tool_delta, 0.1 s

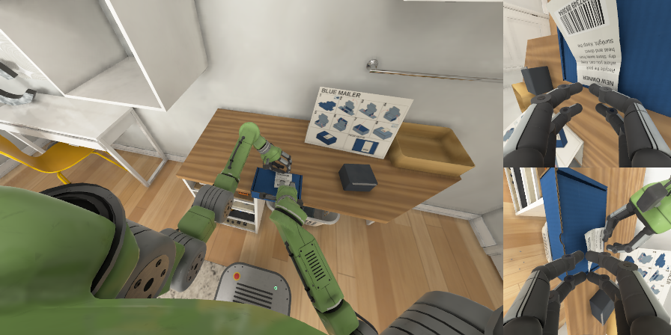R 117 602 326, 15 71 69, 16 -71 69, 1, tips 18 -12 146, 18 6 144, -18 7 144, -18 -9 145. L 138 643 467, 64 76 -14, -73 65 21, 8, tips 18 10 145, 18 -15 147, -18 -15 146, -18 22 149. Base. Camera 726, -2 80 59, 100 3 0

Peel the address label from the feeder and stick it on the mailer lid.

R494495486501499500514t500495501i500511502m500509502r500493501 L502505505500500500522t499522506i500500499m500499500r500494498 B500500500
